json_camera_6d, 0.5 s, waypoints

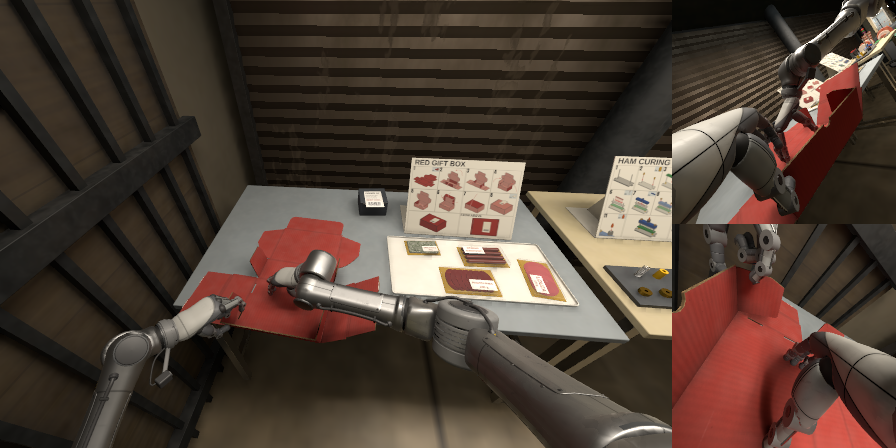R -153 235 813, -3 73 68, -89 -32 31, 104, tips 8 -13 132, 24 112 135, 7 113 136, -12 113 131. L -270 255 692, 38 37 85, -59 81 -9, 28, tips 15 -20 122, 17 -81 123, 7 -47 80, -11 -43 72. Base. Head 5 41. Camera 729, 0 -75 -66
{"right": {"position": [-0.153, 0.235, 0.813], "rotation": [-0.446, 0.604, -0.660, -0.895, -0.324, 0.308], "gripper": 0.104, "thumb": [0.008, -0.013, 0.132], "index": [0.024, 0.112, 0.135], "middle": [0.007, 0.113, 0.136], "ring": [-0.012, 0.113, 0.131]}, "left": {"position": [-0.270, 0.255, 0.692], "rotation": [0.714, 0.461, -0.526, -0.586, 0.805, -0.090], "gripper": 0.028, "thumb": [0.015, -0.020, 0.122], "index": [0.017, -0.081, 0.123], "middle": [0.007, -0.047, 0.080], "ring": [-0.011, -0.043, 0.072]}, "base": [0.000, 0.000, 0.000], "head": [0.082, 0.721]}

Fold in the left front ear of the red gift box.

{"right": {"position": [-0.150, 0.250, 0.824], "rotation": [-0.454, 0.591, -0.667, -0.891, -0.312, 0.330], "gripper": 0.094, "thumb": [0.010, -0.005, 0.133], "index": [0.024, 0.113, 0.135], "middle": [0.006, 0.104, 0.138], "ring": [-0.011, 0.114, 0.131]}, "left": {"position": [-0.282, 0.234, 0.707], "rotation": [0.720, 0.456, -0.523, -0.581, 0.808, -0.096], "gripper": 0.027, "thumb": [0.015, -0.020, 0.122], "index": [0.017, -0.081, 0.123], "middle": [0.007, -0.047, 0.080], "ring": [-0.011, -0.043, 0.072]}, "base": [0.000, 0.000, 0.000], "head": [0.082, 0.721]}
